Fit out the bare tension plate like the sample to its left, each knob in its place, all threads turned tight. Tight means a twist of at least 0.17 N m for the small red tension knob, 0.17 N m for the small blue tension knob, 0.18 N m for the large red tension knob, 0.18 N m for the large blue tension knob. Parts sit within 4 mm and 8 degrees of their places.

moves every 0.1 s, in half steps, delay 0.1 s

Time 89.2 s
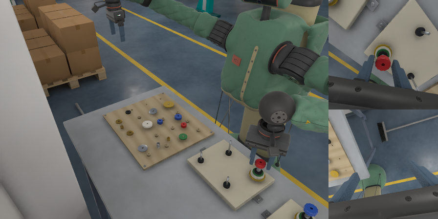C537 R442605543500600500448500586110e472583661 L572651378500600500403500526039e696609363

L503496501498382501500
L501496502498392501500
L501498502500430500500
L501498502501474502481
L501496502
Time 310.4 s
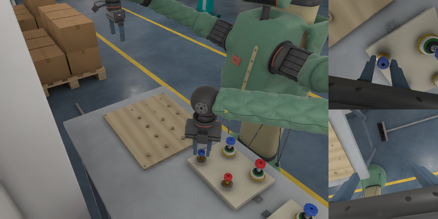C537 R442605543500600500448500586110e472583661 L529656396500600500600500501032e648590355

L501496502498386501500e490486503
L501498502500386500500
L503498501500382500500e488486504
L502496499500384500500
L501496502500386500500
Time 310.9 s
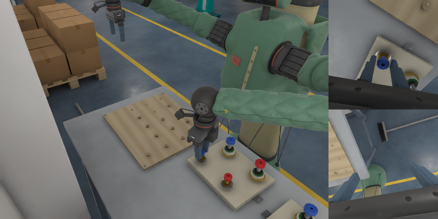C537 R442605543500600500448500586110e472583661 L529656396500600500549500587032e649587356

L501498502500386500500e487488502
L503498501500384500500
L503496501500384500500e488486504
L503498501500384500500e488488504
L502496499500384500500e489482505
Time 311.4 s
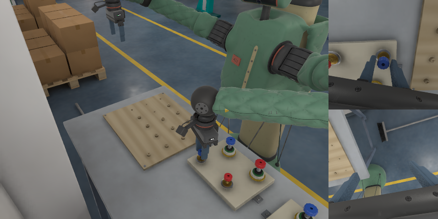C537 R442605543500600500448500586110e472583661 L529656396500600500449500586032e648584357

L502496499500386500500
L503498501500384500500e488486504
L501498502500386500500
L501498502498388501500e488484504
L503498501498418501500
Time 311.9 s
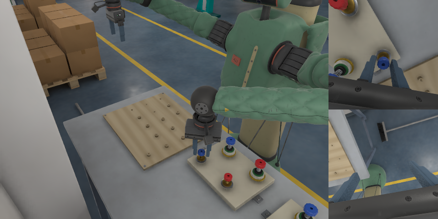C537 R442605543500600500448500586110e472583661 L529656396500600500400500500032e648580358

L503496501500464500481
hold
hold
hold
hold
L503498501500532500500
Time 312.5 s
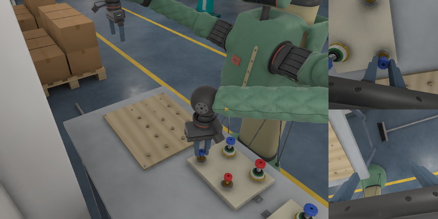C537 R442605543500600500448500586110e472583661 L529656396500600500401500484023e648580358

L503498501500578500500e487510497
L503498501500606500500
L503498501500614500500e489512496
L503498501500616500500
L503498501500616500500e489512496
